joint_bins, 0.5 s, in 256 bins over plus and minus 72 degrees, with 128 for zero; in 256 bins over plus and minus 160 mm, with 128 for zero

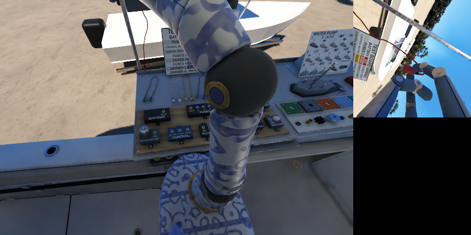R joints -13 10 16 71 -58 33 56, 674 182 561, 98 2 -18, 18 -1 98, 19, tips 0 28 102, 12 2 144, -12 2 144. Torso joints 535. Base. Head -8 55. Camera 12 141 649, 57 -8 -82, -14 -99 0

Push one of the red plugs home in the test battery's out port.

132 127 131 136 146 134 116 27 128 128 128 128 128 128 128 128 128 128 128 128 128 128 128
